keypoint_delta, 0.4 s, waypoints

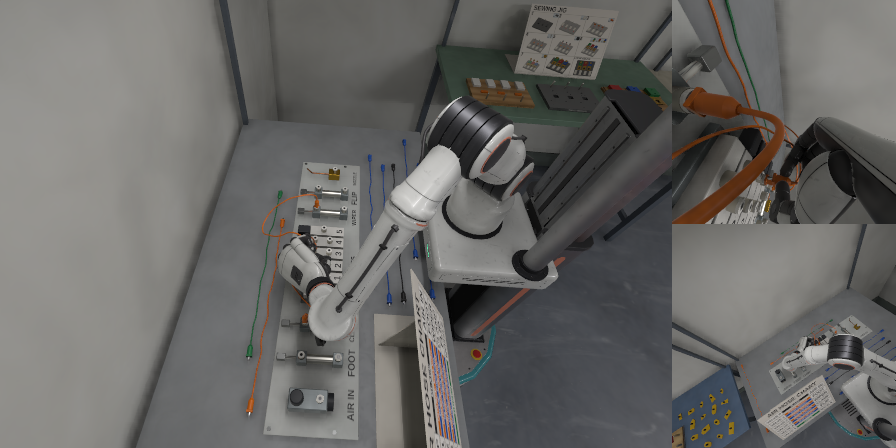R -16 804 497, 30 53 79, -92 -4 38, 0, tips 24 49 155, 26 77 157, 9 65 89, -15 62 79, -31 60 72. Base. Camera 903, 5 80 59, 100 -6 0

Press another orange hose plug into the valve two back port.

R500506500496500502504500499t501507497i501494497m500500500r500501500l501499501 B500500500
